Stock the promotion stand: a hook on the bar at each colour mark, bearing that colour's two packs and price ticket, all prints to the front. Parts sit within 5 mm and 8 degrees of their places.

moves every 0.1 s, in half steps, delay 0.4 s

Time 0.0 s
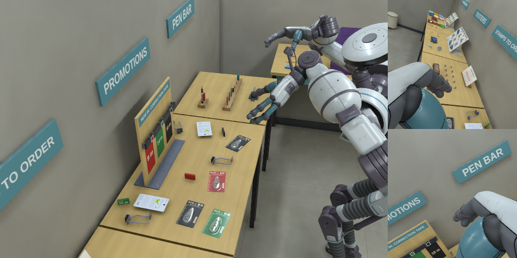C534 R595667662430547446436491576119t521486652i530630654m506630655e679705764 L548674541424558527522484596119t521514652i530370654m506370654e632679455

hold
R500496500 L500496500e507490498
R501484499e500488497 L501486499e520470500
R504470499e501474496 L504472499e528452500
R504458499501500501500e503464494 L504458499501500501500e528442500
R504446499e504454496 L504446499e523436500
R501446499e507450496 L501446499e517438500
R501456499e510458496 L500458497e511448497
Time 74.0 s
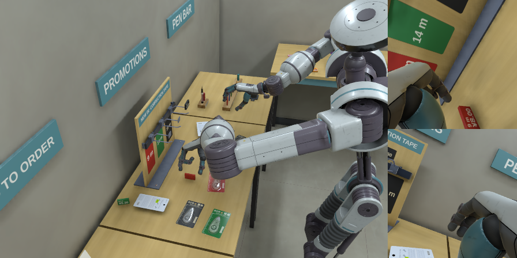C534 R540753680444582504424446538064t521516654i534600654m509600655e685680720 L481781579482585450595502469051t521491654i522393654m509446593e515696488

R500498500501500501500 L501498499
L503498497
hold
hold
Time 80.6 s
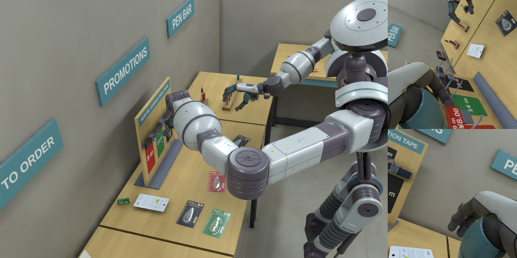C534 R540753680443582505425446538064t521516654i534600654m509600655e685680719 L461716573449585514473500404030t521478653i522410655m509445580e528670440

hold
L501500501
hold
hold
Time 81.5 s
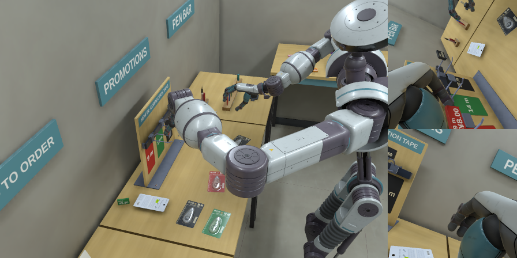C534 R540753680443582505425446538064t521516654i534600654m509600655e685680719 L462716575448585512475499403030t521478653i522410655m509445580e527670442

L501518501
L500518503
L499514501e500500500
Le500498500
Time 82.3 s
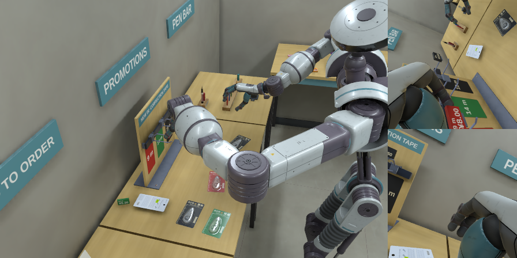C534 R540753681443582505425446538064t521516654i534600654m509600655e685680720 L462721574448584517470501404030t521478653i522410655m509445580e529673439

Lt500498500i500502500m500500499
Lt500501500i500499500m500501500
Lm500501501
Lt500501500i500499500
Lt500501500i500499500
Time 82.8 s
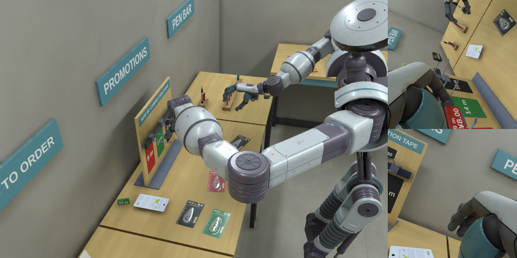C534 R540753680443582505425446538064t521516654i534600654m509600655e685680719 L462721574448584517470501404030t522478653i522410655m509444579e529673439

Lt500503500i499497500
Lt500506500i499492500m500500504
Lt500505500i500493500m500500507
Lt500502500m500500507
Lm500500507
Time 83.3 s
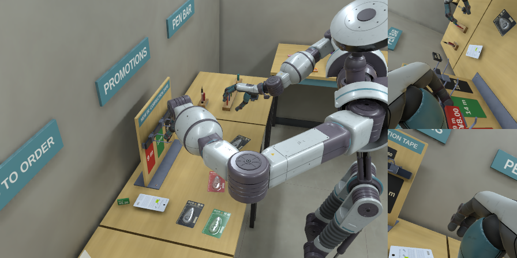C534 R540753680443582505425446538064t521516654i534600654m509600655e685680719 L462721574448584517471501404033t521480653i522408655m509445580e529673439

Lt500499500m500500506
hold
hold
R491496466500496492500t500502500 L501480499501500499500t500502500i500498500m499500501
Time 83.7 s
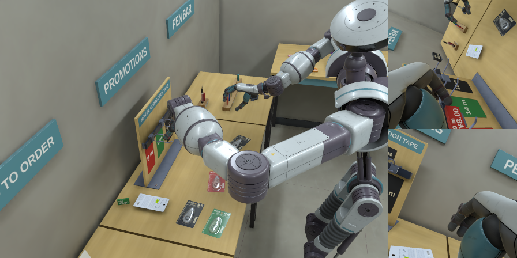C534 R540753680443582505425446538064t521516654i534600654m509600655e685680719 L462721574448584517471501404041t521485653i521401655m509446587e529673439

R480492431501494484500t500506499i500498500m500498499 L503456497
R473492401503492483500t500503500i500499500m500499500 L513438487504494499500m500500501
R473500387501492482500 L526442473510484496500e525474460
R471504377501492482500t500504500i500497500m500497500 L537456453518472493500e546482433
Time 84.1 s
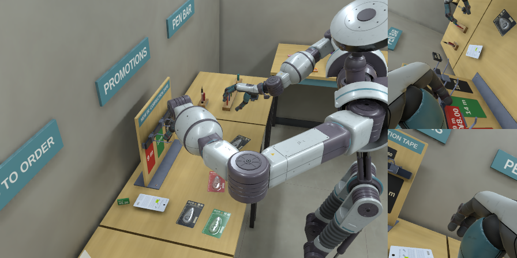C534 R540753680444583505424446537064t521516654i534600654m509600655e685680719 L462720574448584517470501404041t521484653i521400655m509446592e529673439

R470504376501492482500t500500499i500499500m500499500e388562492 L543474436527462490500
R470508376501492484500t500499500i500499500m500499500e379560484 L543500424528458488500
R470512376501492484500e372562474 L537524422528458488500
R470514376501492484500e368562464 L528538425528458488500
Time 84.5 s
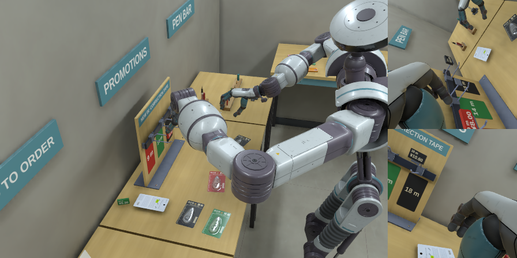C534 R535753659455589502416457532059t521519653i534599654m509599654e673689720 L466709571449584517478507403043t521486653i521399655m509446593e531669435

R468514377500494483500e366558454 L524542426527460490500
R470518379500494483500e367554444 L521546429525462491500
R470520379501492484500e370550436 L520548430524464490500
R471526380503492483500e376548427 L520552433524466490500
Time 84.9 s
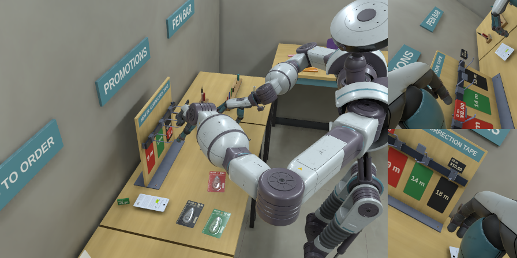C534 R530755633466594501410467527058t521519653i534597654m509597654e648702717 L475710555450585519509527404043t521486653i521399655m509446593e546671417

R470524379501492484500e381544419 L516548435522466491500
R471530380501494484500e390540413 L514550439521466493500
R471540383501494484500e399538408 L514554439521468493500
R470544387501492484500e411536408 L514552439521468493500
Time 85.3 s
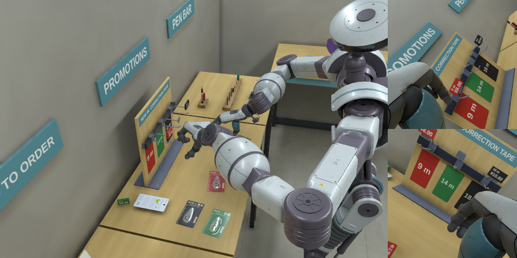C534 R524760607477597500405478522058t521519653i534597654m509597654e620714706 L479720540452585522537542417043t521486653i521399655m509446593e561677404

R474552392501492484500e423534409 L513554438522466491500
R479564407500492486500e443536418 L513558438522464491500
R480568425500494489500e463534431 L513560435525462491500
R489560454e484528456 L514564433527460490500
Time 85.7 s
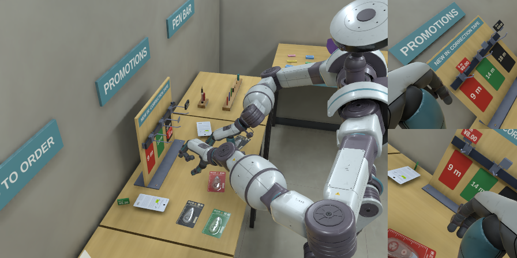C534 R518767582489599500402489517058t521519653i534597654m509597654e596723688 L482731527452584524557551436043t521486653i521399655m509446593e574680396

R495544476499498499500 L513562435527458490500
R498524493 L510550449521466493500
R500508500 L507536467514476494500
R500500503500500500500 L503520483507486496500
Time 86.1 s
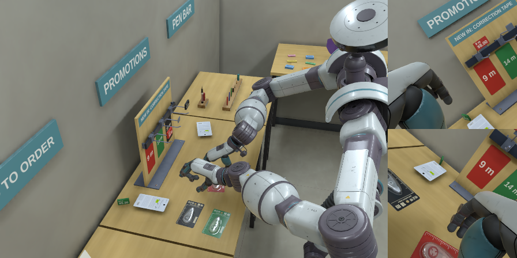C534 R513780564499600501401499512058t521519653i534597654m509597654e583730670 L485744513452583527575555463043t521486653i521399655m509446593e583679392

hold
hold
hold
R499512501t500502500i500498500m500499500
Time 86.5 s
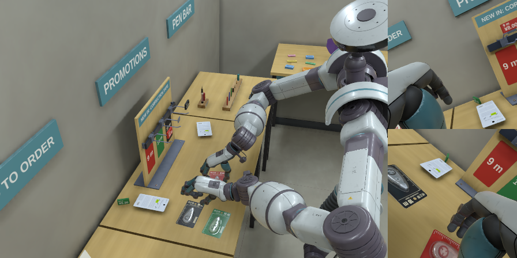C534 R513784562499600500401499512058t521519653i534597654m509597654e583733667 L487753503451582528583554488043t521486653i521399655m509446593e586679390

R497524500t500505500i500495500m500495500
R497532500
R497528500t500505500i500495500m500495500
R499520501t500504500i500495500m500495500
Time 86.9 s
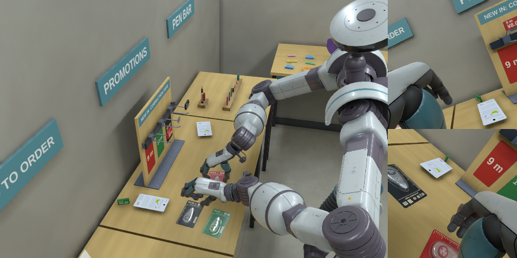C534 R513785562500600500401500512058t521519653i534597654m509597654e583733667 L487754503451583528584554489043t521486653i521399655m509446593e586679390

R500512500t500504500i500495500m500495500
R500506500t500504500i500495500m500495500
Rt500505500i500495500m500495500
Rt500505500i500495500m500495500
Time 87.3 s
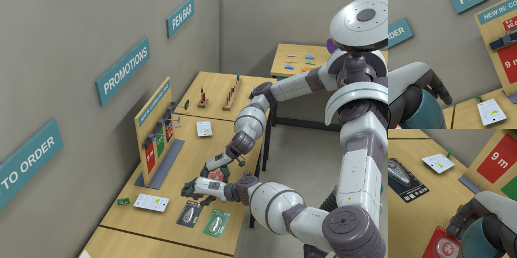C534 R512791562500600500401500512047t521524653i534591654m509592654e584735666 L487754503451583528584554489043t521486653i521399655m509446593e586679390

Rt500506499i500495500m500495500
Rt500506499i500495500m501500500
Rt500502500i500499500m500499500
Rt501506499i500499499m500498499
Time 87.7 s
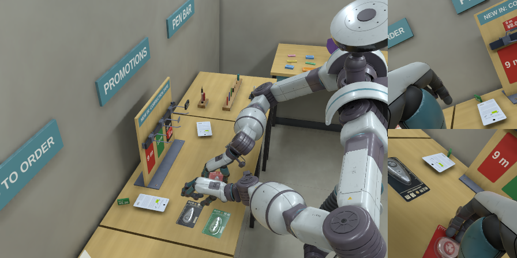C534 R513791562500600500401500512037t521527654i534585655m509585654e585736666 L487754503451583528584554489043t521486653i521399655m509446593e586679390

Rt501509498i499498499m499496499
hold
Ri500496500m500496499
R500500500
R500478500503498503500t501508499i500496499e489484503
R499450499507492504500e479468505
R493422496517480511500e468450505
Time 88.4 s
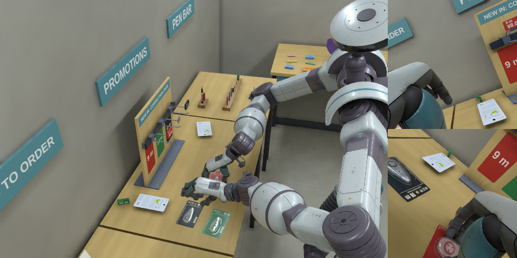C534 R512791562500600500401500512033t521530653i533582654m509583654e585736666 L487754503451583528584554489043t521486653i521399655m509446593e586679390

R491412494527468518500e460436504
R487416493534458522500e456426505
R481426493540454525500e458422506
R479438496541452526500e463424506
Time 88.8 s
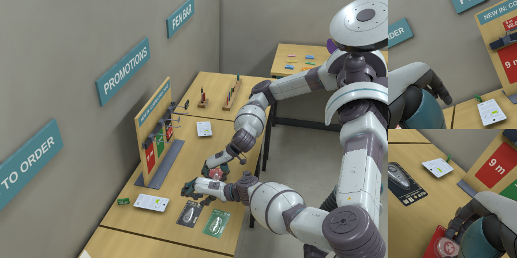C534 R512784562497600504400497507032t521530653i534582654m509583654e583733667 L486753503451583528584554489043t521486653i521399655m509446593e586679390

R474444498541452526500e472424512
R473454499540452525500e479426513
R470458502540452525500e486428517
R468468505541450526500e492432520
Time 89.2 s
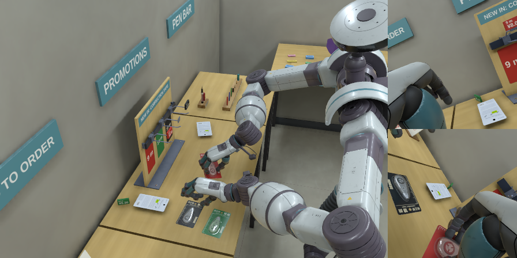C534 R508767562475593526405482474032t521530653i534582654m509583654e574718668 L487754503451583528584554489043t521486653i521399655m509446593e586679390

R462474505541450526500e496434521
R456480508539450526500e500436523
R451488511539452526500e503440523
R445500517536456523500e506450520
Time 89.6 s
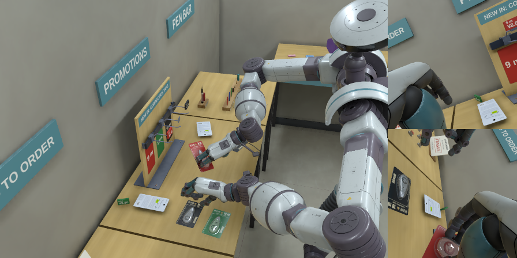C534 R501757562447576538425479437032t521530653i534582654m509583654e569702670 L487754503451583528584554489043t521486653i521399655m509446593e586679390

R440508519531462519500
R449512515520474511500
R463512509509488506500
R482506505501496501500
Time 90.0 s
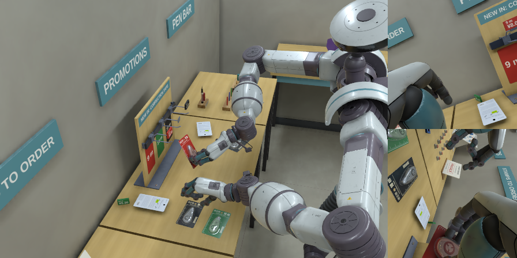C534 R490752564421551534456491411032t521530653i534582654m509583654e568689674 L487754503451583528584554489043t521486653i521399655m509446593e586679390

R494502503500498500500
hold
hold
R499506501
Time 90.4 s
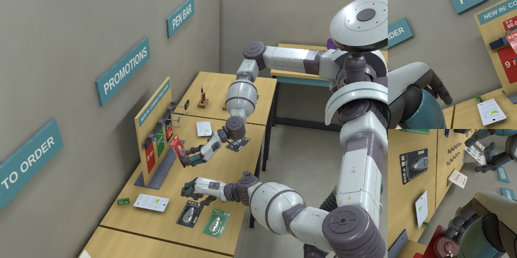C534 R480754566413541527471500404032t521530653i534582654m509583654e569684676 L487754503451583528584553489043t521486653i521399655m509446593e586679390

R494510503
R492512506
R490508504501500501500
R490506504
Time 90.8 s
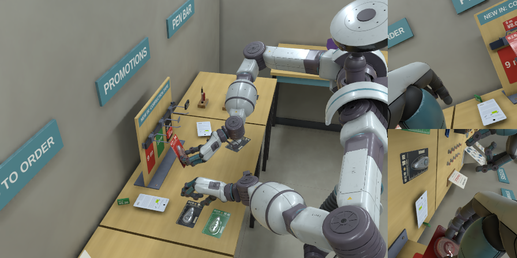C534 R480754567412541526472500404032t521530653i534582654m509583654e569684677 L487754503451583528584554489043t521486653i521399655m509446593e586679390

R492504503e497498497
R492504503e497498497
R493504502e499500499
Re500502500
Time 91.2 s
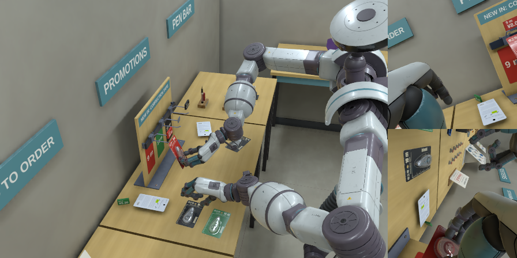C534 R478756568412540526472500404032t521530653i534582654m509583654e570686676 L487754503451583528584554489043t521486653i521399655m509446593e586679390

hold
hold
R489506503502500507500
R479514505503500514500
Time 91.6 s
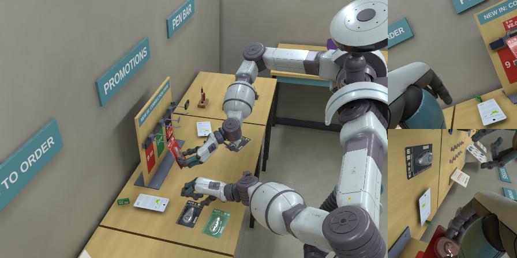C534 R477757568412540526472500404032t521530653i534582654m509583654e569686676 L487754503451583528584554489043t521486653i521399655m509446593e586679390

R475520506505502518500
R473516508505502521500
R470514508506500523500e503540489
R468514510509500525500e501540487
R465512511509500525500e503540486
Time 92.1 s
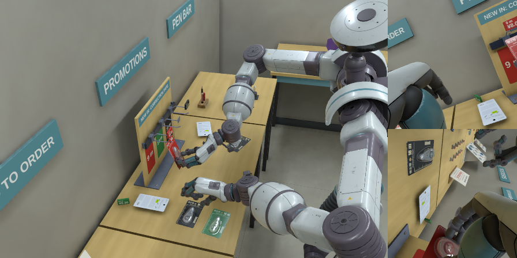C534 R475758569410536527471500404032t521530653i534582654m509583654e570689676 L487754503451583528584554489043t521486653i521399655m509446593e586679390

R463516512506500523500e504540487
R461508512505498521500e501530487
R461510512506498520500
R462510511506500517500
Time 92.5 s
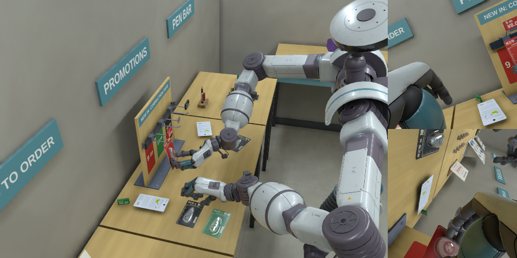C534 R468760570406519529471500404032t521530653i534582654m509583654e570698673 L487753503451583528584554489043t521486653i521399655m509446593e586679390

R465508511506500517500
R475506509504500513500
R485508505502500507500
R493504502
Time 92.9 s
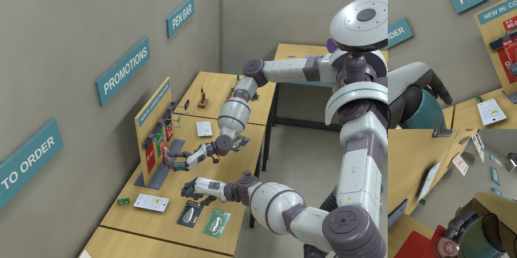C534 R459762573404503529471500404032t521530653i534582654m509583654e570705670 L487754503451583528584553489043t521486653i521399655m509446593e586679390

hold
L500500500
R500502500500500500500
hold
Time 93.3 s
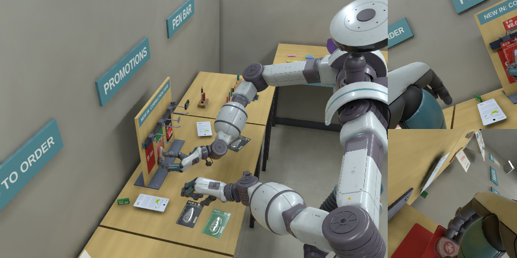C534 R454763575404494529471500404032t521530653i534582654m509583654e570710667 L487754503451583528584554489043t521486653i521399655m509446593e586679390

hold
Rt500506499i500498500
Rt500502500i500499500m500499500
Rt500499500i500501500m500501500
hold
Rt500499500i500501500m500501500
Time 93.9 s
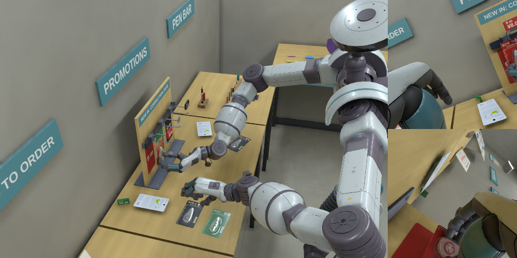C534 R453763575405493529471500404032t521530653i534582654m509583654e570710667 L487754503451583528584554489043t521486653i521399655m509446593e586679390

Ri500501500m500501500
Rt501497500i500503500m500503500
Rt501496500i500507500m500506500
hold
Rt500499500
Rt500501500
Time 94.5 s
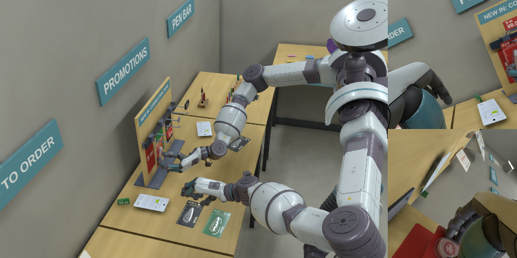C534 R453764575405494529471500404035t521528654i534583655m509585655e570710667 L487754503451583528584554489043t521486653i521399655m509446593e586679390

hold
hold
hold
hold
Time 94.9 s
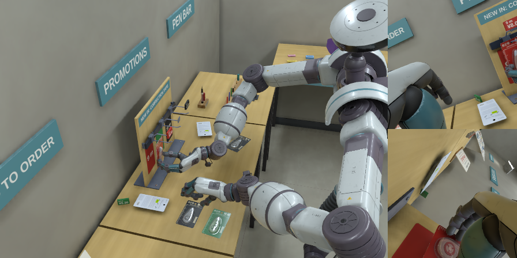C534 R453764575405494529471500404045t521525654i534590655m509590655e570710667 L487754503451583528584554489043t521486653i521399655m509446593e586679390

R520500494t500497500i500503500m500503500e501496504
R542500488t500494500i500506500m500506500e507498510
R566500483497502500500t500493500i500506500m500506500e513506515
R583498483493506499500e519516518
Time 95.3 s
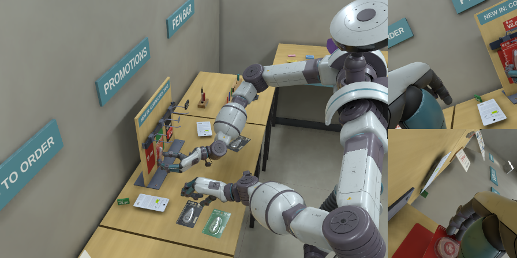C534 R453764575405494529471500404044t522526654i534590655m509590655e570710667 L487754503451583528584554489043t521486653i521399655m509446593e586679390

R600496488483514495500e529532519
R608490501472524492500e537546519
R611490515462532488500e546556516
R608490532455538487500e553562517
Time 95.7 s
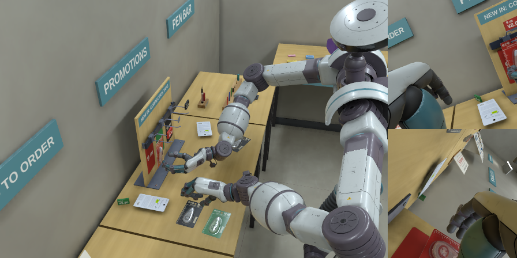C534 R461763573405494529471499404055t521521654i534595655m509596655e571710669 L486754503451583528584554489043t521486653i521399655m509446593e586679390

R600486546452542487500e555560517
R593490559450544485500e557558519
R583490566450544485500e558550520
R575490572450544485500e560544522
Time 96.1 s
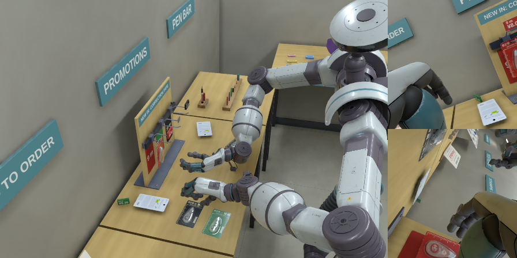C534 R483763573410507543456484412058t521519654i534597655m509597655e579719674 L487754503451583528584553489043t521486653i521399655m509446593e586679390

R569492578450544485500e561536526
R566496581450544485500e564530529
R562498585450544485500e566524530
R558500587449544484500e570518534
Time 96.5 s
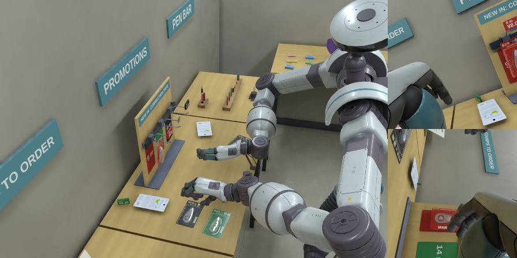C534 R504761585428536559431463438058t521519654i534597655m509597655e591730678 L487754503451583528584554489043t521486653i521399655m509446593e586679390

R554508588450544482500e573512537
R550510592452544484500e578504540
R547518593452544484500e583498541
R544526590449544484500e587492542
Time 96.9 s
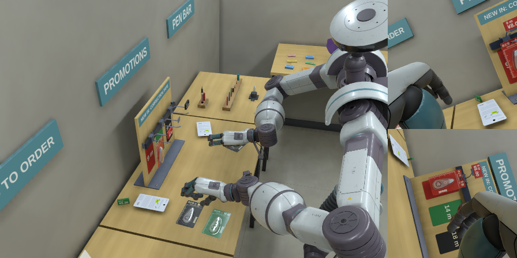C534 R519761602452565559413456478058t521519654i534597655m509597655e605735685 L487753503451583528584554489043t521486653i521399655m509446593e586679390

R541536587449544484500e588488541
R537550583452542484500e590486537
R530564570457536487500e581490528
R522570555466530489500e567492520
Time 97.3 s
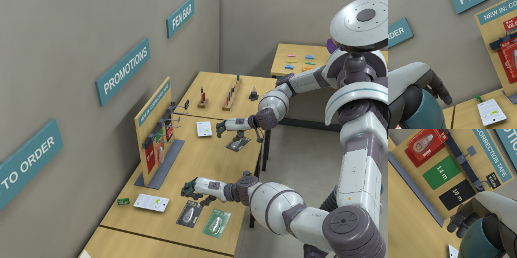C534 R531765619478589540408467520058t521518654i534597655m509597655e622736694 L487754503451583528584554489043t521486653i521399655m509446593e586679390

R515564534479518493500
R505544515
R501524504500502500500
R500508500
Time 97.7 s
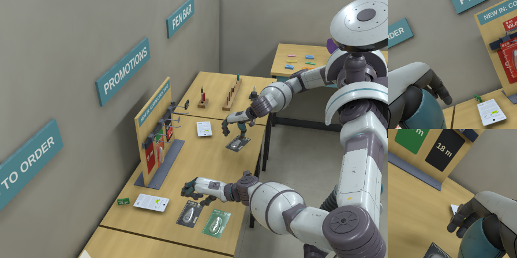C534 R540775635496599510417491555058t521519654i534597655m509597655e641734702 L487753503451583528584554489043t521486653i521399655m509446593e586679390

hold
hold
R499512499t500504500i500498500m500498500
R497524500t500508500i500495500m500494500
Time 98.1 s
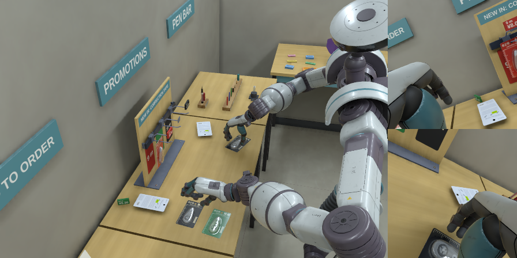C534 R542786639500600500421500562058t521519654i534597655m509597655e647734703 L487754503451583528584554489043t521486653i521399655m509446593e586679390

R497528500i500495500
R496522501t500505500i500495500m500494500
R497514500t500504500i500495500m500494500
R500508500t500504500i500495500m500494500
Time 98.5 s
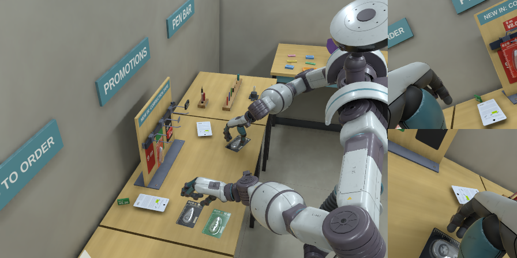C534 R542787639500600501421500562055t522521654i534596655m509596655e647734703 L487754503451583528584554489043t521486653i521399655m509446593e586679390

Rt500505500i500495500m500494500
Rt500505500i500495500m500494500
R499506501t500506500i500495500m500498500
Rt500501499i500495500m500500499
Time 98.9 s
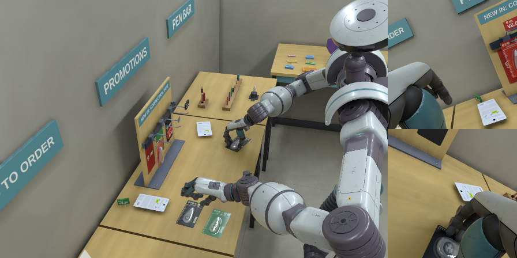C534 R541791639500600501421499562041t521527654i534589655m509588655e648736701 L487754503451583528584554489043t521486653i521399655m509446593e586679390

Ri500494500
Rt500506499i499499499m500496499
Rt501511498i499498499m499495499
Rt501512498m499495499
